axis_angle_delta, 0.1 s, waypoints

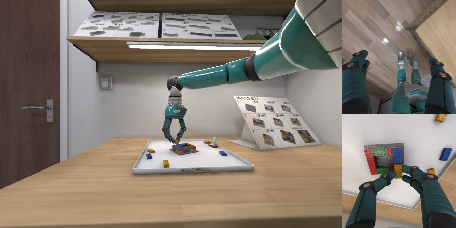R 489 -428 55, 0 1 -100, 31 95 1, 12, tips 0 -15 146, 12 13 147, -12 13 147. L 470 156 219, 0 0 -100, 0 -100 0, 126, tips 0 75 145, 12 -74 147, -12 -74 147. Base. Head -46 0. Camera 158 -65 161, 70 -72 0, -72 -70 0

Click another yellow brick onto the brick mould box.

right position: -0.1 -0.1 -0.7; rotation: 0.15 0.54 -0.83 0.5; gripper: 0.0; thumb: 0.0 0.7 -0.3; index: 0.0 -0.6 -0.2; middle: 0.0 -0.6 -0.2
left position: 0.0 0.0 0.1
base: 0.0 0.0 0.0
head: 0.1 0.0
